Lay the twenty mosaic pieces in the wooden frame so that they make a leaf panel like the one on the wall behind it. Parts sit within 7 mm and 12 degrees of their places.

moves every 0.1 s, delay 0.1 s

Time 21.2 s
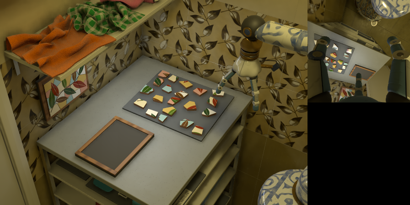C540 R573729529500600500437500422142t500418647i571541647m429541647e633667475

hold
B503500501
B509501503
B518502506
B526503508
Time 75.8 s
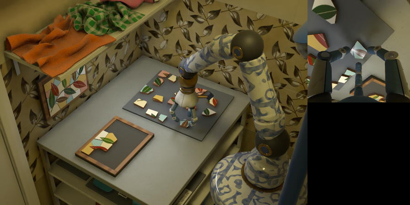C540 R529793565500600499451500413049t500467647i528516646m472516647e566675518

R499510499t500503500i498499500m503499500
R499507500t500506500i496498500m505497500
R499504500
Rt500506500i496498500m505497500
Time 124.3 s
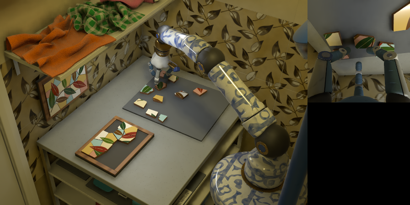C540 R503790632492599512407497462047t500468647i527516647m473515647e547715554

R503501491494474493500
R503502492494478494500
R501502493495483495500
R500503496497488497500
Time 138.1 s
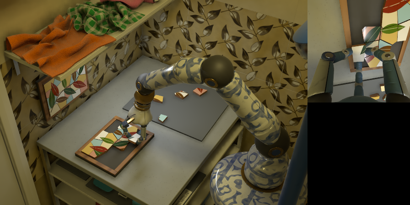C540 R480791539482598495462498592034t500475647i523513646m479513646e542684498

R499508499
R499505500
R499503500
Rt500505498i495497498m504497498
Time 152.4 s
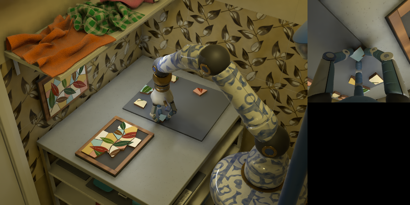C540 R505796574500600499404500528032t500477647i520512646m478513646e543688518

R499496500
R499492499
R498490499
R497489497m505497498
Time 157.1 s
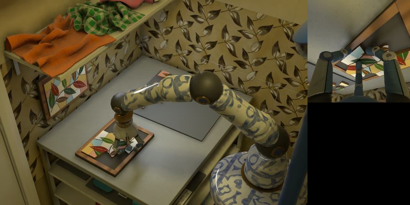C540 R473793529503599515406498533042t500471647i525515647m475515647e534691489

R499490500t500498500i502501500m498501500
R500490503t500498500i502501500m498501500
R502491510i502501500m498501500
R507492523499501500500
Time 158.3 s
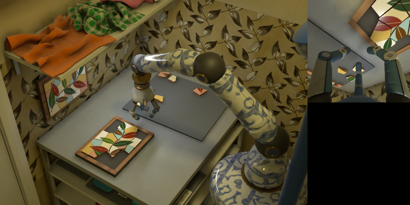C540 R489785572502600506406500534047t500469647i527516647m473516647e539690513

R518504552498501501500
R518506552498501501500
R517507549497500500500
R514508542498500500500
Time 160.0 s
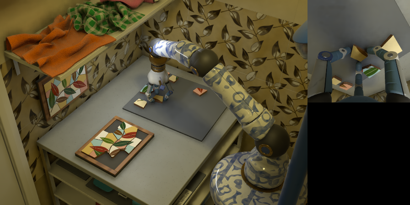C540 R502796604500600499406501535044t500470647i526515647m474515647e538705538

Rt500506500i495497500m505497500
Rt500501500i499500500m501499500
R498501500t500504498i495497498m506497498
Rt500506497i492496496m508495496
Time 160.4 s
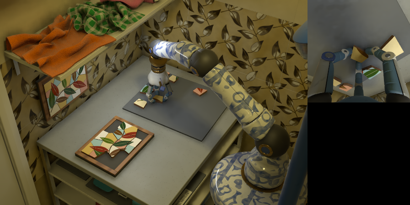C540 R502796604500600499406500535038t500474647i524513647m476513647e538705538

hold
Ri493496497
hold
R499499500m507497498
R499496500
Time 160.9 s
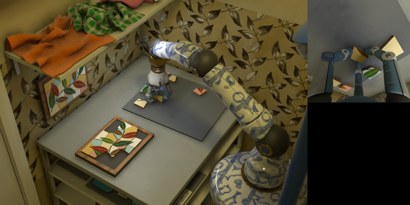C540 R502797604500600499406500535036t500475646i523513646m477513646e538705538

R499492500
R499489499
R497489495500502500500t500503499i496498499m506498498
R494489488501506500500
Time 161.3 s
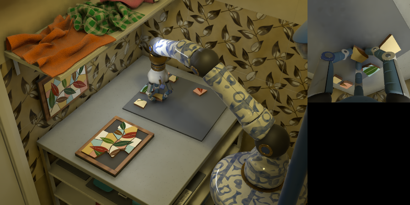C540 R502793604500600499406500535036t500475646i523513646m477513647e539703537

R489489475502515500500
R484488462502524501500i495497498m505497498
R480490451502530501500
R477492444503533501500t500504499i493497498m506496498
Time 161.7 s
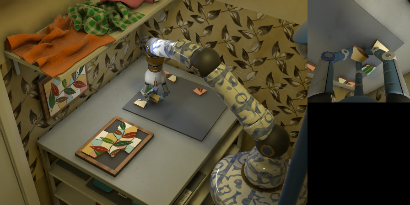C540 R496787589499600503423498564037t500475646i524513646m477513647e537695524

R476494441503535502500t500505499m507496498
R476496441503536503500t500505498i493496497e496490452
R476497441502537503500m508497497e496494452
R475498440502536503500e498497454
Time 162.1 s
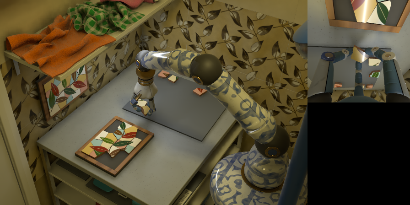C540 R486785567499600508460492591036t500475646i523513646m477513647e535691502

R475500440502536504500e499500455
R476502441502536505500e500503455
R476503442502535505500
R477504444502533505500
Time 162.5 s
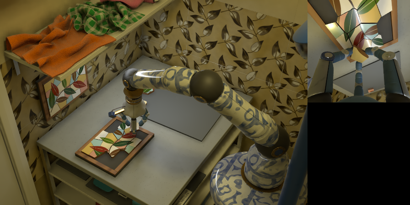C540 R475785538498599513520488597036t500475646i524513646m478513646e534692482

R480506452502529505500
R484508462501524504500
R489509476500515503500
R494509487500508501500
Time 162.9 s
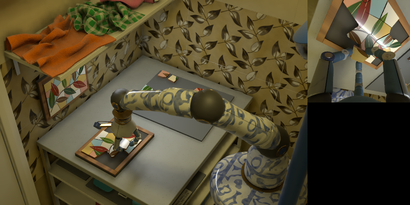C540 R468787522497599516551487585036t500475646i524513646m478513646e533697470

hold
R498502498
R498501500500500501500i492497498
R499501500
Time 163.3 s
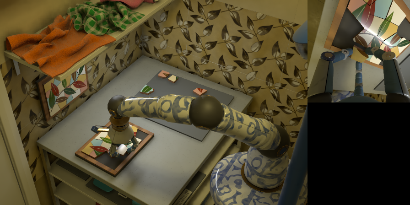C540 R468789520497599517555488582036t500475646i524513646m478513646e533698469

hold
hold
R498504499
R497508498499500501500
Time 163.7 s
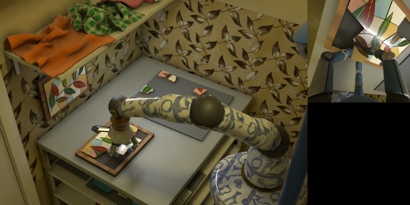C540 R468790520497599517555488582036t500475646i523513647m477513646e533698469

R497511499
R498510500
R499508500
R499505500
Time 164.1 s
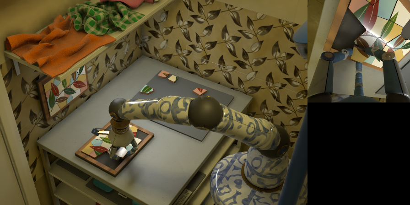C540 R467793520496599516556489582036t500475646i523513647m477513646e532699469

R499503500500502500500
R499502501500503500500t500503499i494498498m505497498
Rt500501500i498499500m502499500
R499501500t500499500i501500500m499500500
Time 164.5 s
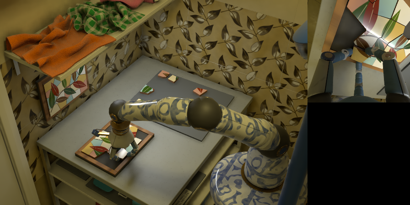C540 R467794520496599516558489581036t500475646i523513647m477513646e531700469

Rt500499500i501501500m499501500
Rt500498500i502501500m498501500
Rt500498500i502501500m498502500
Rt500498500i502501500m497502500
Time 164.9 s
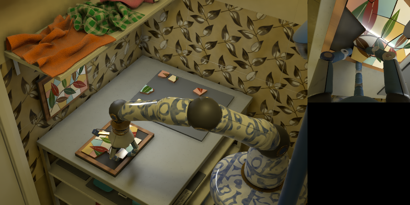C540 R467794520496599516558489581040t500473646i526514647m476514646e531700469

hold
hold
Ri500500499m498501500
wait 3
R499499500t500499500m498501501
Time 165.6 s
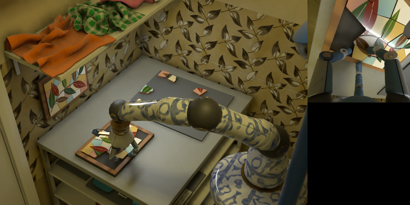C540 R467794520496599516558489581044t500471646i527515646m473516646e531700469

R499497500i501501501
R499493500t500498500m499500500
R499490501t500496500i502502500m499500500
R500490505500499500500t500495500i503502500m498501500
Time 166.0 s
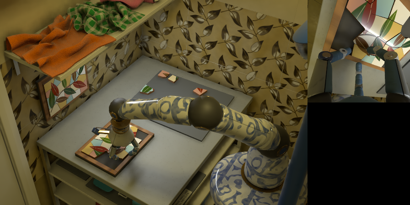C540 R467791521496599516558489581048t500469646i528516647m472516647e532698470

R501491511500498499500
R504492525499497499500
R506493539498495498500
R509494551498493498500e494497532
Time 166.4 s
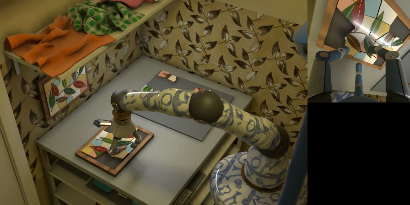C540 R470787531496599514554490584053t500465646i530517647m470517647e532696477

R511495557498491498500e493499536
R511497559498491498500
R511498560498492498500
R511499559498492498500
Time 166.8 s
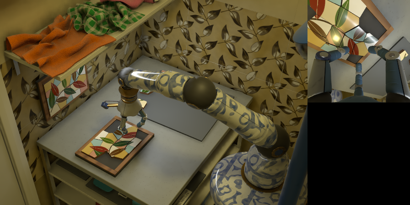C540 R475785556498599510542492590053t500465646i530517647m470517647e529697494

R512500559498491498500
R511502559498491499500
R511502559498492499500
R511503560498492499500
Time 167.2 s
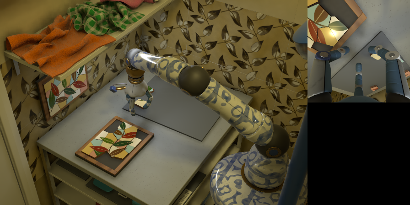C540 R481785582499600506529495595054t500465646i530517647m470517647e527702514

R511504559497491499500
R511505558497491499500
R511507556498492499500
R508508548499493500500
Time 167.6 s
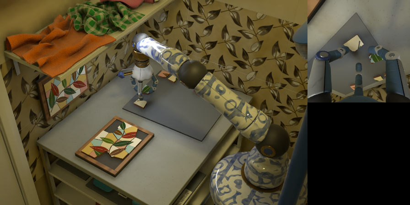C540 R487787607500600501517499599054t500465646i530517647m470517647e530716538

R505509537499495500500
R503509524499497500500
R501508513500498500500
R499504505
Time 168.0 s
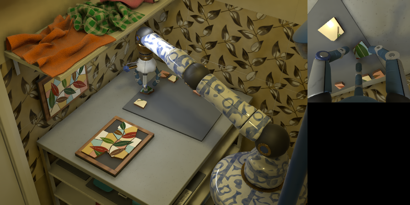C540 R490791619501600500511500599054t500465646i530517647m470517647e536730552

hold
R498501500
hold
R498501500
R499507501500500501500
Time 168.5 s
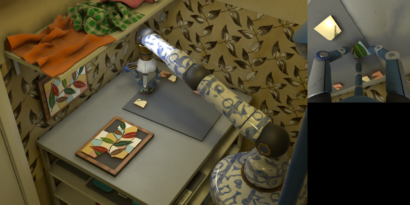C540 R490791619500600500511500599054t500465646i530517647m470517647e536731553

R499513502
R499513501
R499511500t500502500i497499500m503498500
R499507499t500505500i495497500m505497500
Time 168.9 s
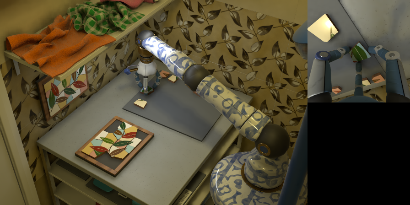C540 R490796620499600500511500599053t500466646i530517647m471517647e535731552

R498504500
Rt500505500i495497500m505497500
Rt500499500i495497500m501500500
Rt500503499i496498498m504497498
Rt500506498i493496497m508495497
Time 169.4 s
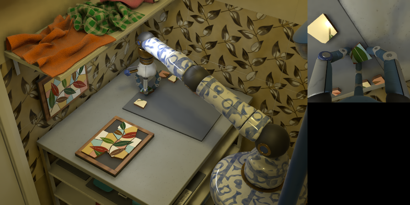C540 R490797620499600500511500599044t500469647i525515647m474515647e535732552

hold
hold
R499499500
R499496500
R499492499
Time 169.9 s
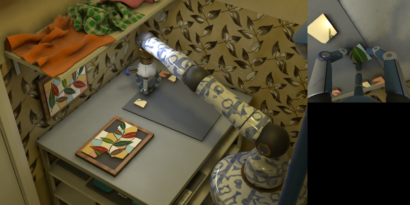C540 R490796620499600500511500599044t500469646i525514646m474515647e535732552

R499490499500499500500
R497489495500498500500
R495490490500496500500
R491489477501491501500e488471473
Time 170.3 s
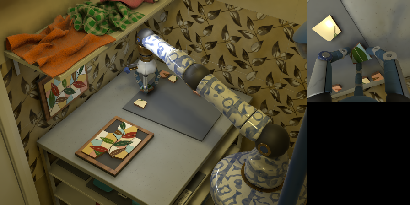C540 R489791618499600500508500600044t500469646i525514646m474515647e535728550

R487490464502486501500
R483490453502482500500
R481492448502479500500
R480494446503478500500
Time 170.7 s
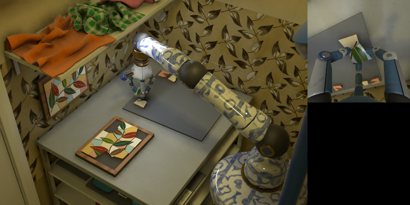C540 R481787596497600503478496597043t500469646i525514646m474515647e529711531

R479495444503478500500
R479496445503478500500
R480497445503478500500e502481463
R480498444503478499500
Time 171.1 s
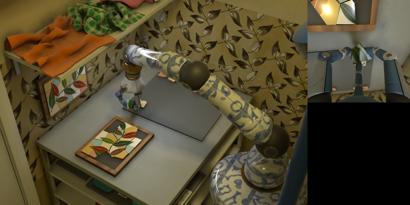C540 R473785575495600506450492586043t500469646i525514646m474515647e529700513

R479499445503478499500
R479499446503478499500
R480500445503478499500
R480502445503478499500
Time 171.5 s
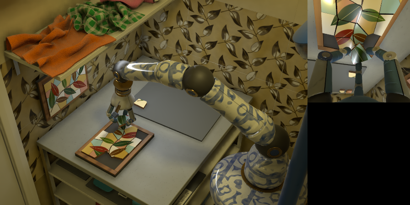C540 R464785551493599510424488564043t500469646i525514646m474515647e530696500

R479502445503478499500
R479503445503479499500
R481505448504480499500e499501475
R483507455503482499500
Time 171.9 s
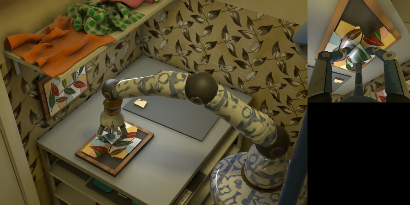C540 R456786528491599513408487536043t500469646i525514646m474515647e530695489

R486507464502486499500
R491507478501491499500i495496498m507494497
R495507488501495499500
R497505495
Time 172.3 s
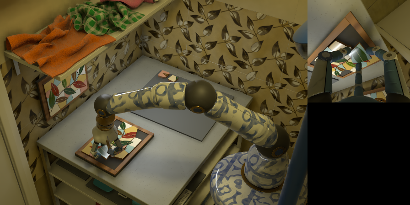C540 R452788517490599514403488521043t500469646i525514646m474514646e529697485

hold
hold
hold
R497505500
R497509501499500499500
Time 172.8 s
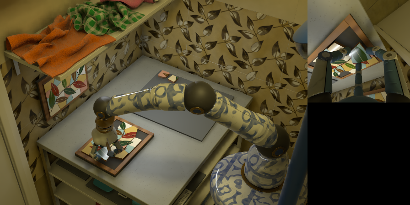C540 R452789517490599514403488521043t500469646i525514646m474514646e528698485

R497511501
R498511500
R499509499
R499506500
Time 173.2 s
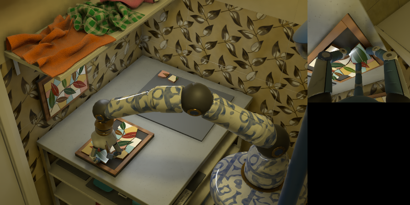C540 R451794517491599513403489521043t500469646i525514646m474514646e527700485

hold
R498502500t500504499i496497499m505496499
Rt500501500i499499500m502499500
Rt500499500i501500500m499500500
Rt500499500i501501500m499501500
Rt500498500i502501500m498501500
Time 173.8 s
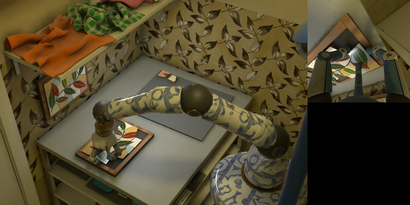C540 R451794517491599513403488521046t500467647i526514646m473515647e527700485

Rt500498500i503502500m498501500
Rm498501500
Rt500500499
Ri502501500
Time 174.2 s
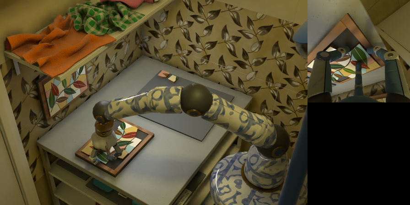C540 R451794517491599513403488521051t500466646i529516646m471516647e527700486

Ri502501500
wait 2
R499499500t500499501i502501501m499501500
R499497500
R499493500
R499490501t500503500i497499500m503499500
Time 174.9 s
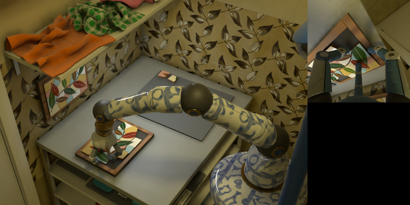C540 R451793518491599513403489521053t500465647i530517647m470517647e527699486

R501490505t500508500i492496500m508496500
R503493511501501499500t500513500i489494500m511494500
R508494523502502499500t500512500i489494500m511494500
R513493536502502500500t500512500i489494500m511494500
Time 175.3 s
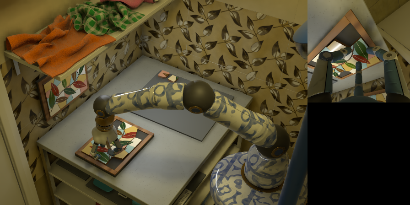C540 R453789521492599514403489522035t500475647i523513647m478513647e529697487

R517494546503503500500t500504499i495497498m505497498
R519496551504504499500t500502499i498499499m502499499
R520496553504504499500t500501499i498499499m502499499e504495516
R520497554503504499500t500505498i494497498m506497498e503497517
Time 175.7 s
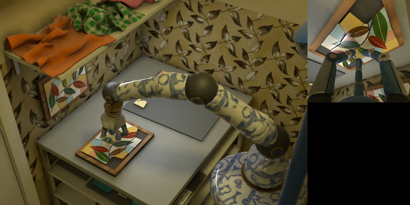C540 R462786545493598519404488526020t500482646i516509646m485509646e531694495

R520498553503504499500t500501501i499500501m500500501
R520499554504504500500t500499500i499500500m500499500
R520499554504504500500t500502499i497498498m503498498
R520499554504504500500t500500501i500499500m500500501
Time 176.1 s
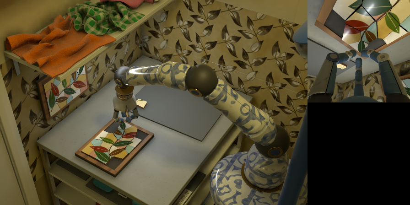C540 R471785565494597523406487531015t500484646i513508646m487507646e532694504

R520499554504504499500t500503500i496498499m504498499
R521499554504504499500t500503499i496498499m504498499
R520500554504503500500t500500501i501501501m499501501
R520501554504503500500t500499501e501509525
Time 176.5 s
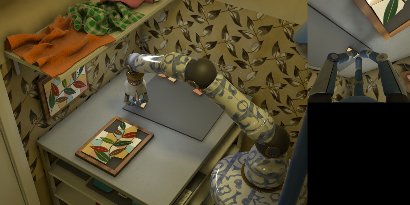C540 R481784589497596529408486536007t500487645i509506645m491505645e533696515

R520501553504504500500t500498501e500511525
R520501553504504500500i502501501e502512528
R521502554504504500500e504514531
R520502554504503501500e505516532
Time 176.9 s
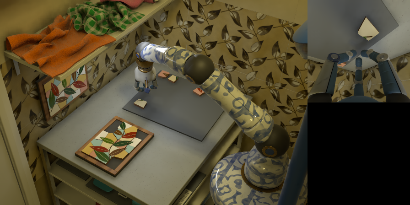C540 R492784616499594534410484541014t500485646i513508646m488507647e533702528

R520502553505503501500
R520503554505504500500
R519505553504504500500
R518506550504503501500
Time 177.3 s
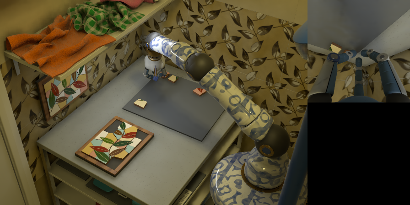C540 R500785636500592539412482544014t500485646i513508646m487507647e536712543

R516506543504502501500
R512507534503502501500
R507507522
R503506512502501500500
